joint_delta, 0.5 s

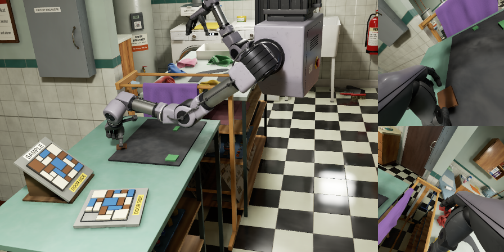R joints 65 23 87 23 -115 -1, 611 -426 402, 0 0 -100, 100 0 0, 96, tips 15 -12 123, 26 105 124, 5 106 125, -16 106 122, -40 102 103. L joints 48 1 51 27 -72 -47, 694 207 28, 1 1 -100, -72 70 0, 31, tips 16 -15 109, 24 -77 110, 5 -43 74, -11 -40 66, -27 -38 59. Torso joints 789. Base. Camera -410 1460 783, 47 -79 -39, -87 -48 -7

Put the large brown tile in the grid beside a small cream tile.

Rt500500500 L505498458504534484501t500500500i500500500m500500499r500500499l500500500
